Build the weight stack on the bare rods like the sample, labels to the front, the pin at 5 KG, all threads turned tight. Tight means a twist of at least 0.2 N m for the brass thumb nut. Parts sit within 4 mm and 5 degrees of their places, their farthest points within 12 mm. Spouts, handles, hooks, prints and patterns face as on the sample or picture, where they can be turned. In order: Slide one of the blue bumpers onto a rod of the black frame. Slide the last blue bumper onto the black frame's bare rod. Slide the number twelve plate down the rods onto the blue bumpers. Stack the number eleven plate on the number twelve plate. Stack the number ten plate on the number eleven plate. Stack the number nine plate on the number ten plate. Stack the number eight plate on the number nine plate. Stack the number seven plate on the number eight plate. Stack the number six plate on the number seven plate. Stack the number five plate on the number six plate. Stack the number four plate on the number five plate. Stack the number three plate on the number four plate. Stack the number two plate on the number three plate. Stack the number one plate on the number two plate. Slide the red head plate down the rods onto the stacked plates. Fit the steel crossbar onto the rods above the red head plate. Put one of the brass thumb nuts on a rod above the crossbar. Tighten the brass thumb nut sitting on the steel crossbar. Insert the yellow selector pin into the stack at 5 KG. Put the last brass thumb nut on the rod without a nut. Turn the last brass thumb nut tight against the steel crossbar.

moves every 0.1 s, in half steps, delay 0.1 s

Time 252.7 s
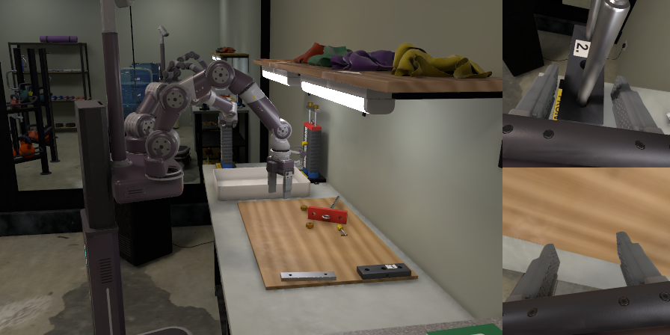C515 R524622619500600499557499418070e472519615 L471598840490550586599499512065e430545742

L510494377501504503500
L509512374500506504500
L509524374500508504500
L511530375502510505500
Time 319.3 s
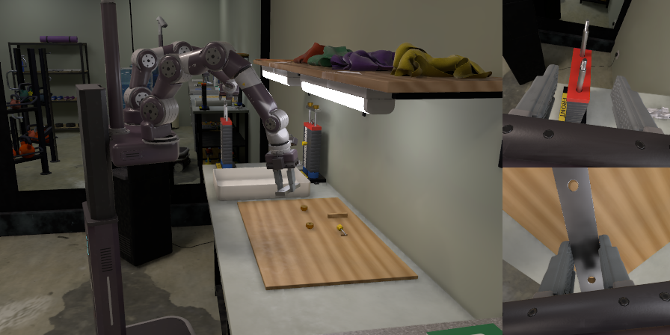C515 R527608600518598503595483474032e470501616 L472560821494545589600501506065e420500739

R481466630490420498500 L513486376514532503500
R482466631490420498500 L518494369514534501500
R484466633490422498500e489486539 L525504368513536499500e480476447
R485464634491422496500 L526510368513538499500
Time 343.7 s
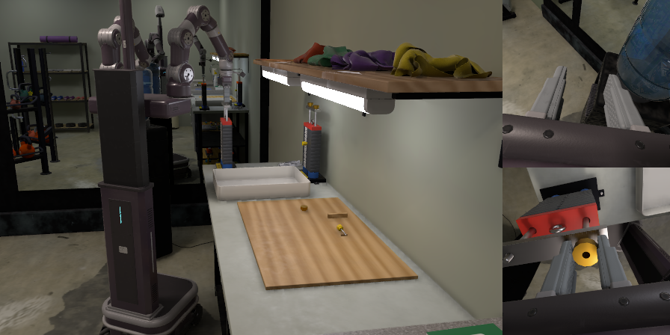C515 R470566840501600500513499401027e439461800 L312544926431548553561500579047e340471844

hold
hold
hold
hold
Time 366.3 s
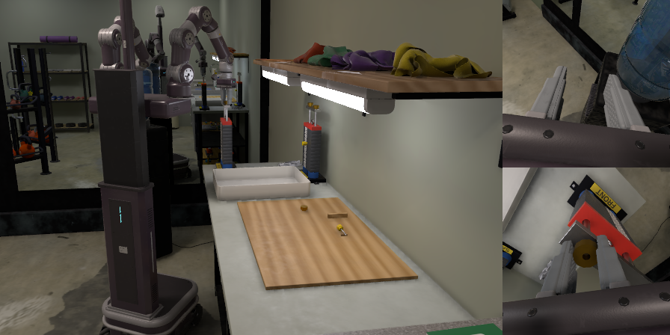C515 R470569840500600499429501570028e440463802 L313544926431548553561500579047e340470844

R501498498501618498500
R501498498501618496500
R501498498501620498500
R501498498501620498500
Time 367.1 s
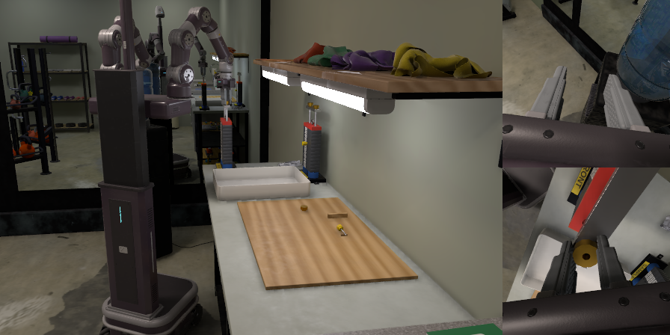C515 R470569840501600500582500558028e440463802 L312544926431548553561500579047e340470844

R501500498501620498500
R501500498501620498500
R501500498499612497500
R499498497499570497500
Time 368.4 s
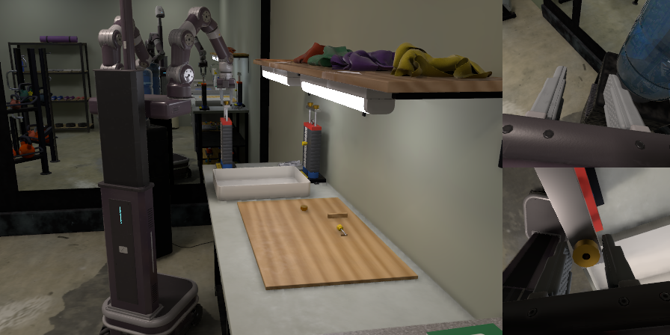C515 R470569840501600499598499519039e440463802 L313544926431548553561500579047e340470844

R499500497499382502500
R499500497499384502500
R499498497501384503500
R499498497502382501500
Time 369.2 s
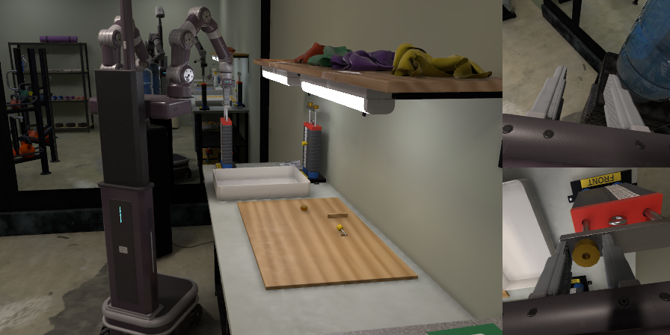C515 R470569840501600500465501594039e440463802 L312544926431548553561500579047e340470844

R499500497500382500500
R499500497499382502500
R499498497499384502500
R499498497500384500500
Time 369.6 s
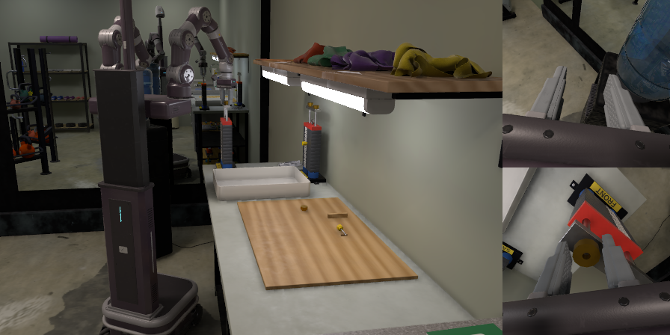C515 R470569840501600500406501535039e440463802 L313544926431548553561500579047e340470844

R499498497500382500500
R499498497499382502500
R499498497499384502500
R499498497500384500500
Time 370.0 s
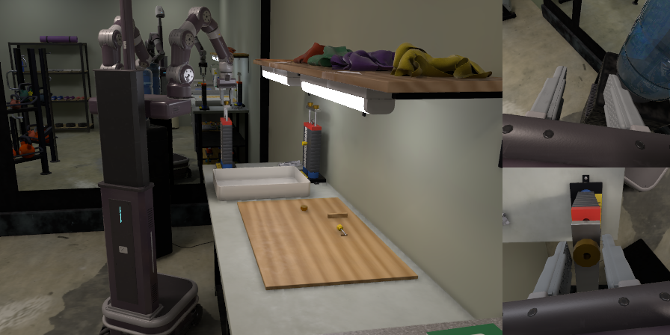C515 R470569840501600499413500451039e440463802 L313544926431548553561500579047e340470844

R499498497500382500500
R499498497499390502500
R499500497500430500500
hold
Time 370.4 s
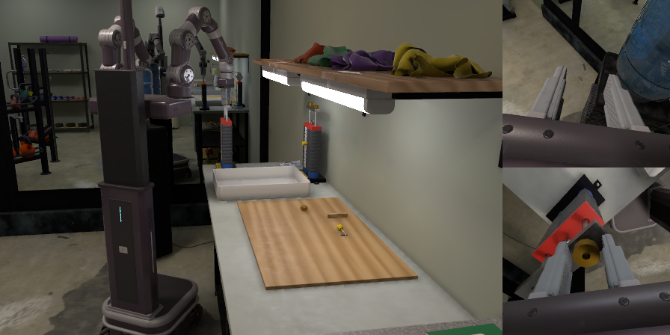C515 R470569840501600499467500406039e440463802 L313544926431548553561500579047e340470844

hold
hold
R499498497500542500487
R498498499500584500500
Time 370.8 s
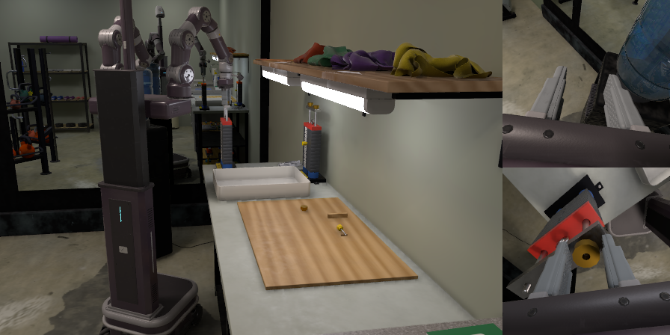C515 R470570840501600499458500409028e440463802 L313544926431548553561500579047e340470844

R499498497500602500500
R499498497501602498500
R501498498501602498496
R500498500500604500490
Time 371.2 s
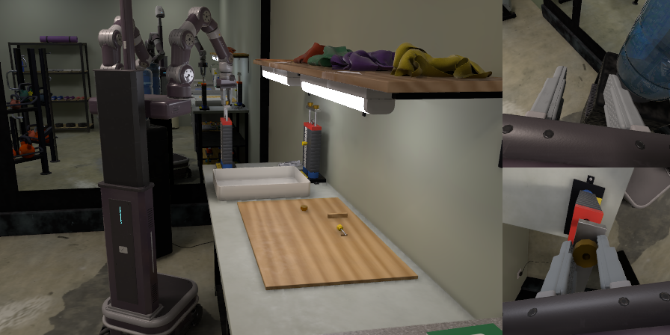C515 R470570840501600499408501462028e440463802 L313544926431548553561500579047e340470844

R500498500501604498500
R501498498501602498500
R501498498501602498500
R501498498501604498500
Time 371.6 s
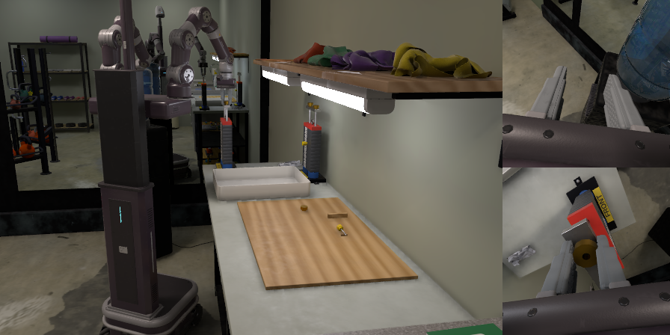C515 R470570840500600499407500536027e440463802 L312544926431548553561500579047e340470844

R501498498501604498500
R501498498501602498500
R501498498500602496500
R501498498499600497500
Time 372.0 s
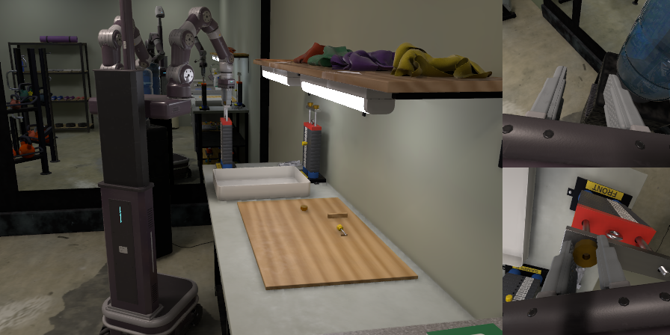C515 R470570840500600500457500590027e440463802 L312544926431548553561500579047e340470844

R501498498499586497500
R501498498499572497500
R501498498499564497500
R501498498499562497500
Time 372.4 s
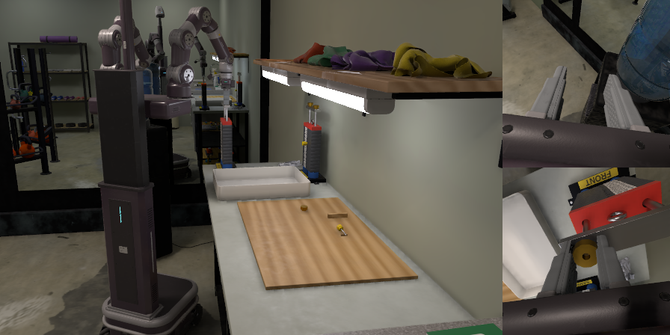C515 R470570840501600500513500599027e440463802 L312544926431548553561500579047e340470844

R501498498501562498500
R501498498501564498500
R501498498501564498500
R501498498501562498500
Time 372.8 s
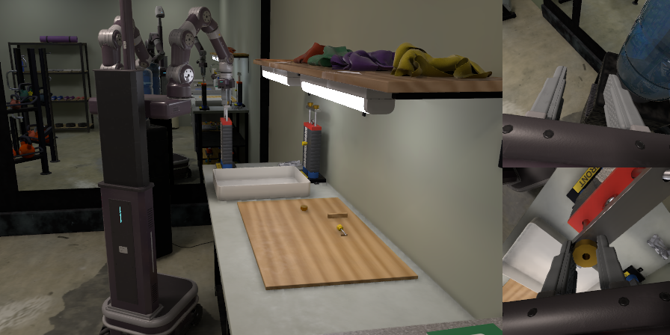C515 R470570840500600500557500582027e440463802 L312544926431548553561500579047e340470844

R501498498499562497500
R501498498501560498500
R499498497500488500500
hold
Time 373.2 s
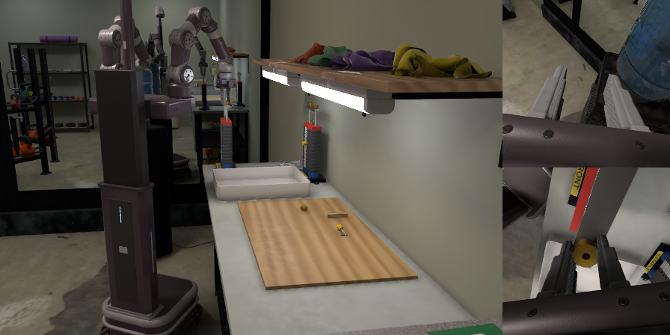C515 R470570840501600500575499566027e440463802 L312544926431548553561500579047e340470844

hold
hold
hold
R499498497500538500500
R499498497500574500500
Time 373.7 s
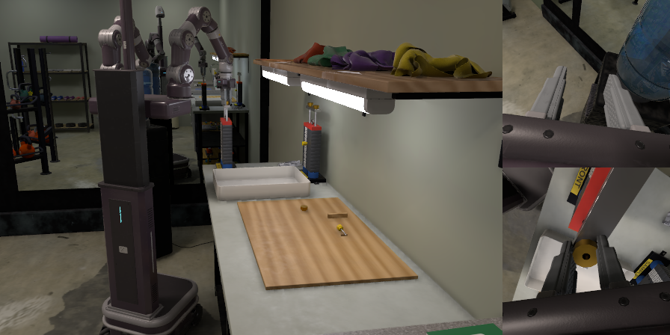C515 R470570840501600500572499570027e440463802 L313544926431548553561500579047e340470844

R499498497500562500500
R499498497500528500500
hold
hold
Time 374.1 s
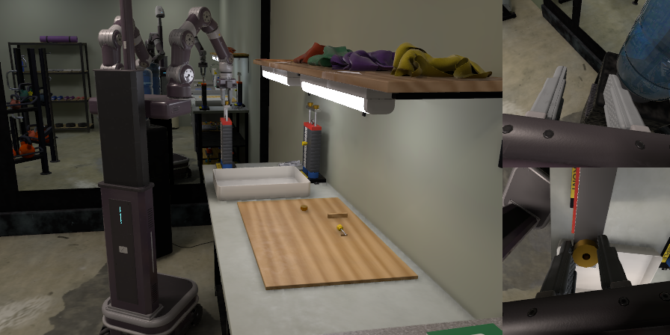C515 R470570840501600500590500543029e440463802 L313544926431548553561500579047e340470844

R499498497500504500516
hold
hold
hold
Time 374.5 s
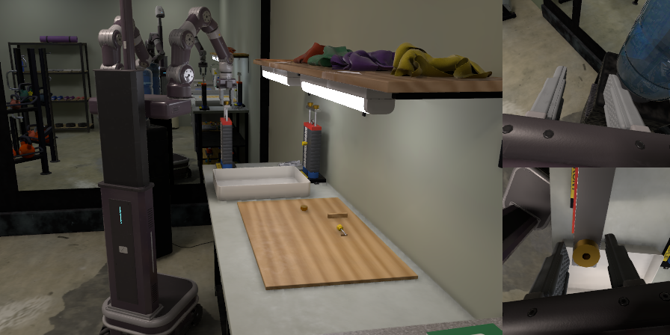C515 R470570840501600499591500541045e440463802 L313544926431548553561500579047e340470844

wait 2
R499494497
R499478497
R501460492502502501497
R507450466502510501500
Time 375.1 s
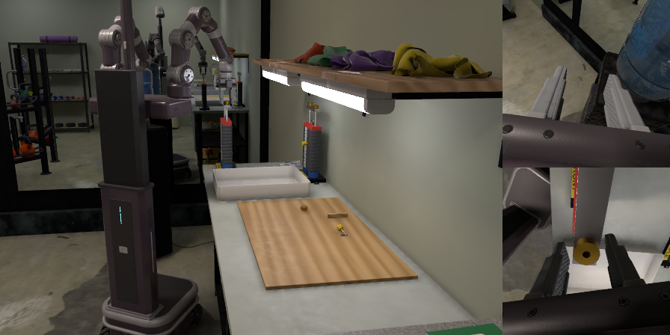C515 R470568840501600499591500541045e439462801 L313544926431548553561500579047e340470844

R512454436500520500500
R518472412498526499500
R520488407498530499500
R518498423498524499500
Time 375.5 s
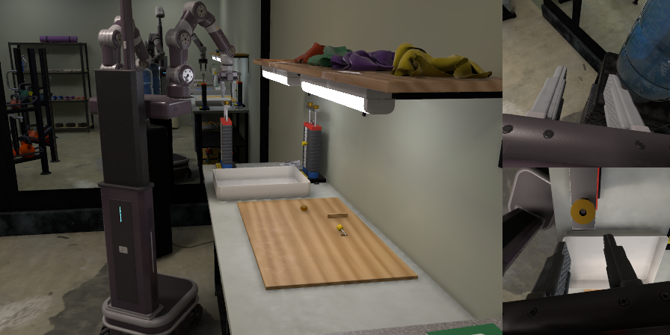C515 R473559826501600500596499527042e435457789 L312544925431548553561500579047e340470844

R512500449498516499500e502490484 Le500502500
R504500474497510501500
hold
R499500497
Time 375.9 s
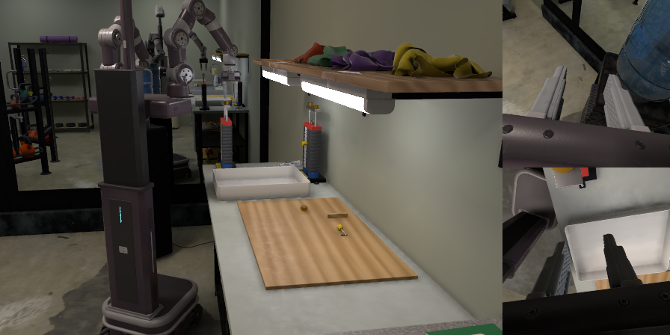C515 R475559817500600500599500516042e435455786 L313543925431548553561500579047e340471844

hold
hold
B496498503
B488495508
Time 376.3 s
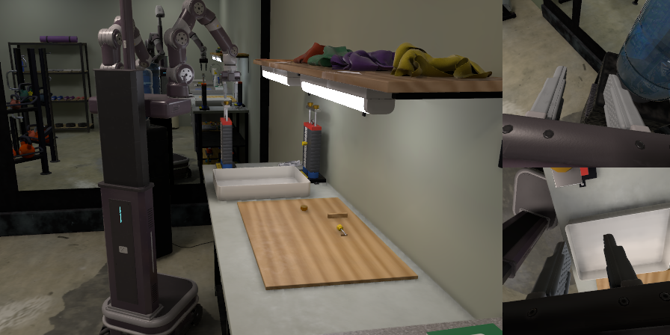C515 R476559817500600499599500516042e435455787 L313544926431548553561500579047e340471844

B480490515
B472486520
B464483526
B457479531
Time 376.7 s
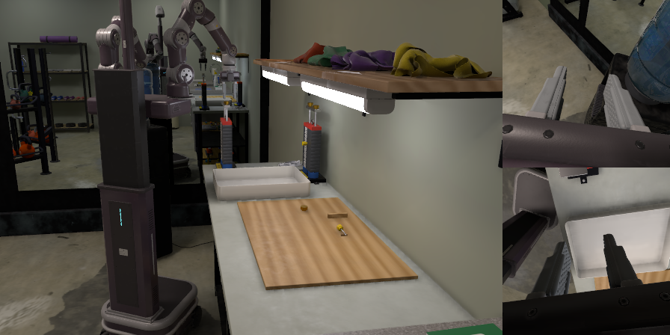C515 R474559812501600499598500521042e435455777 L306544913428548550557501582047e337470829

B452476535
B447473538
B443471542
B440469544
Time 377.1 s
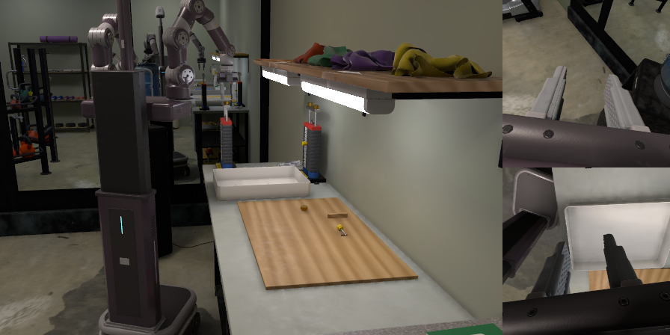C515 R472559799501600499595500531042e437455760 L294544881423548542548500588047e334471801

B438468545
B436468546
B436468547
B438468546
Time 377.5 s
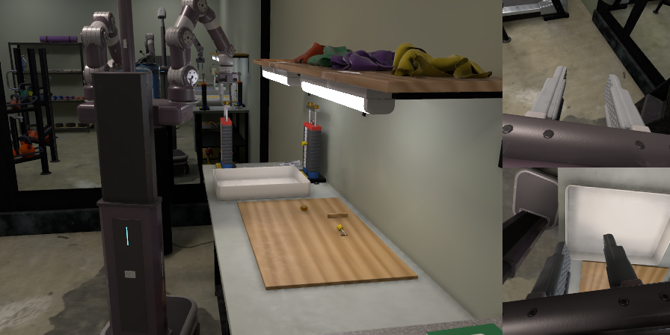C515 R472559783501600499590500544042e442455740 L284544840418548531536500593047e334471766

B441469544
B445472540
B448474537
B454477534
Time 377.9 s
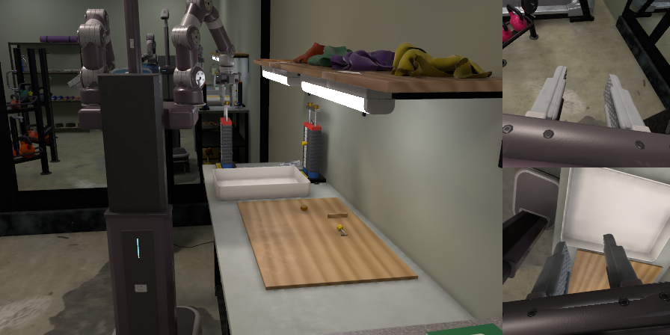C515 R474559768501600500584500555042e450455722 L281543801415548521524500597047e339471735

B460480529
B467484524
B475488518
B483492513
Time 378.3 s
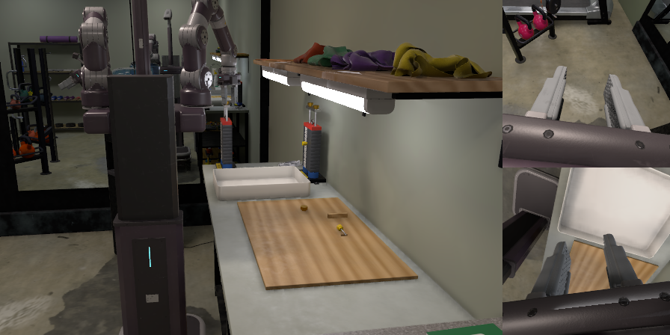C515 R476559758501600500579500561042e455455712 L281543775413548514516500599047e344471717

B491496506
hold
hold
hold
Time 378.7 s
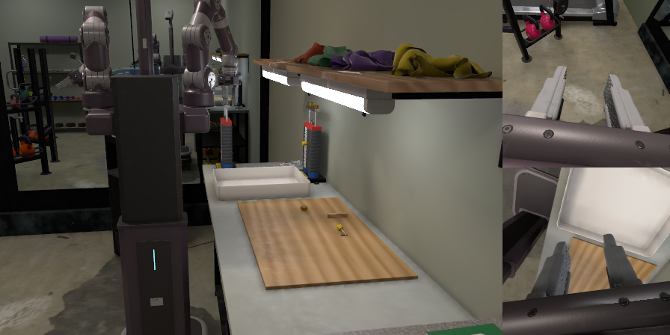C515 R477559757501600500578500563042e456455711 L281543770413548512514500599047e345471714

hold
hold
hold
R501502496 L501500496
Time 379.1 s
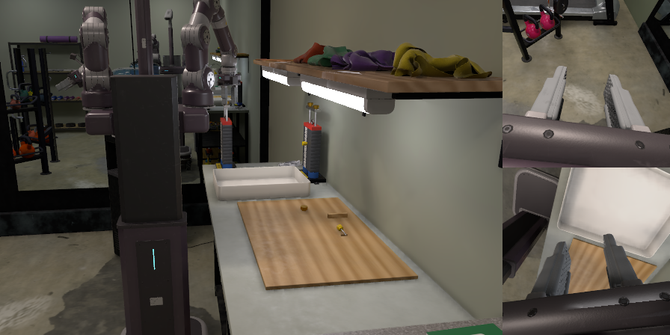C515 R476559757501600499578500563042e456455711 L281544771413548512514500599047e345471714

R500510500e500512500 L501512498e500512500
R498522499e498524499 L498524499e500524500
R498534499e499536497 L498534499e500536500
R501542498e501542503 L499542497e500542500
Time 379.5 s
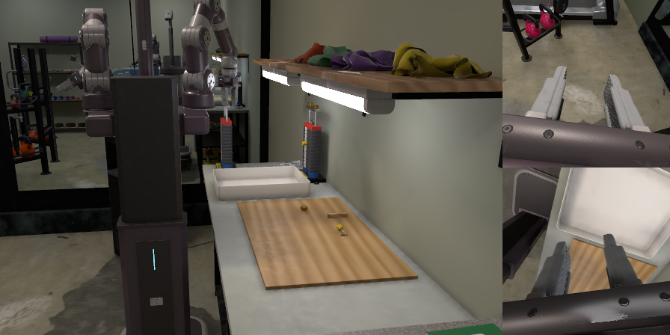C515 R476563757501600499578500563042e456460711 L281547771413548512514500599047e345475714

R501552496e502546505 L501552496e499548504
R501550496e502546505 L501548498e499548504
R501544498e500544500 L501542498e500544500
R499538497e499542497 L499538497e501542498
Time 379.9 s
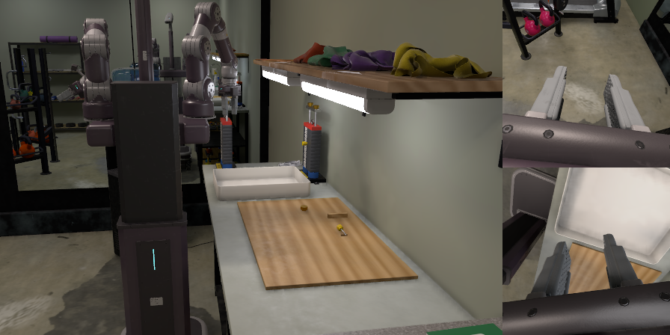C515 R476574757501600499578500563042e456470712 L281558771413548512514501599047e345485715

R499540497e498542499 L499540497e500542500
R499540497e500542500 L499542497e500542500
R501542498e500542500 L501542498e500542500
R501542498e500544500 L501542498e500542500
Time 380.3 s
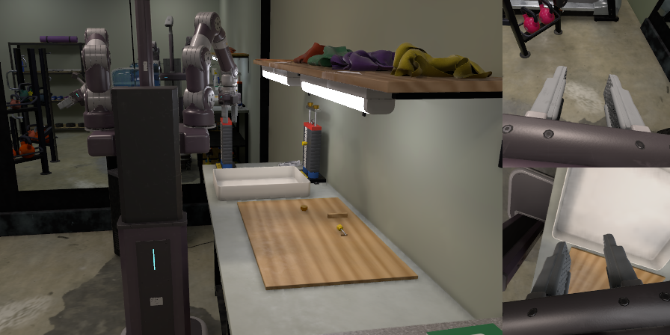C515 R476583757501600500578500563042e456479712 L281567771413548512514500599047e344494715

R501542498e500544500 L501540496e501542498
R499540497e499542497 L501540496e501542498
R499540497e500542500 L499542497e500544500
R499540497e500542500 L499542497e500544500
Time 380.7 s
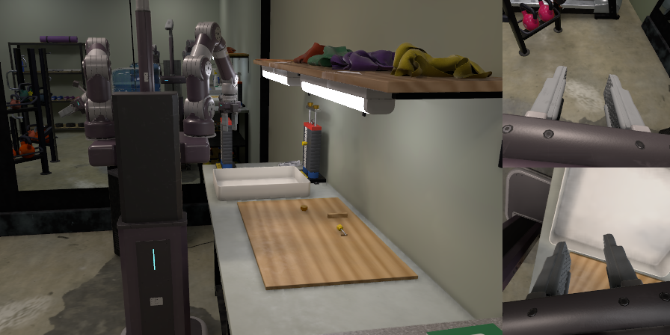C515 R476592757501600500578500563042e456488712 L281576771413548512514500599047e345504715

R501540498e500542500 L499538497e501542498
R501540498e501542498 L501538498e501540498
R501538498e499542497 L501538498e500540500
R499532497e498540495 L501532498e501538496
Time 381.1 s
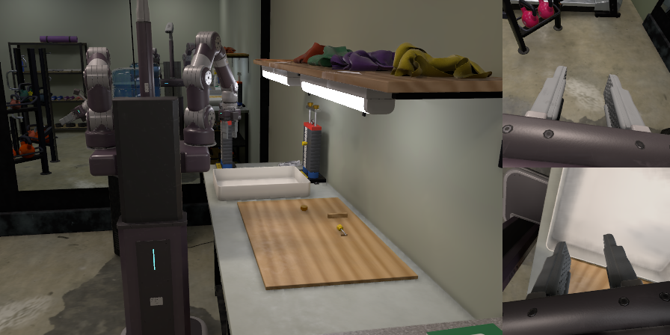C515 R476601757501600499578500563042e456497712 L281585771413548512514500599047e345513715

R499522497e497532492 L499522497e502530494
L499510497
hold
R501500498
